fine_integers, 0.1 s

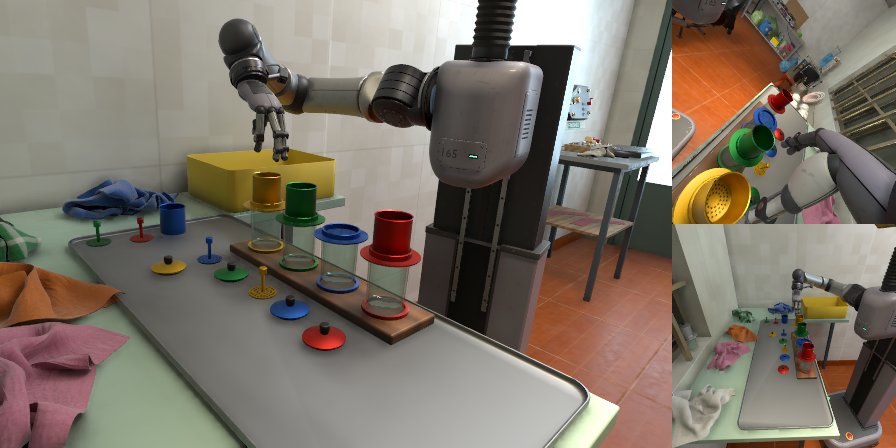R 355 -251 210, 0 1 -100, 36 93 1, 78, tips 12 -6 104, 20 85 106, 5 84 105, -8 34 55. Base. Camera 910 288 327, -78 -55 -30, -59 81 6
35474,-25093,21021,5805,30845,102,7778,1249,-597,10438,2013,8455,10553,543,8427,10537,-817,3389,5470,0,0,0

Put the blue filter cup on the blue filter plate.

35932,-31957,19522,5796,30864,51,7725,1257,-594,10440,2001,8385,10534,535,8400,10516,-824,3398,5502,-13,7,0
